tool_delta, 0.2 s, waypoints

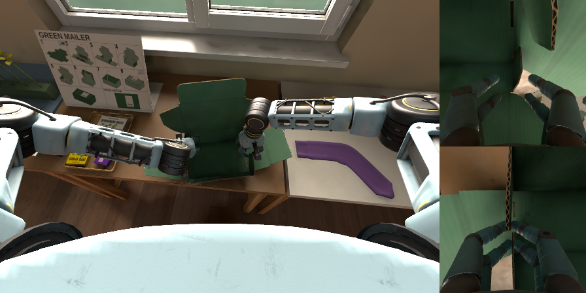R 106 613 306, 0 100 0, -99 0 -13, 0, tips 18 -12 130, 19 3 129, -19 7 131, -19 -7 131. L -125 567 308, -8 80 60, -99 0 -13, 45, tips 18 32 131, 19 -29 131, -19 -28 131, -19 28 131. Base. Head 0 62. Camera 1443, 0 88 47, 100 0 0

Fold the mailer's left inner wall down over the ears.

R500500500500500500500t500505498i500491495m500486493r500514493 L499512476504508498510t500503499i500494500m500492499r500507500 B500500500 E499500
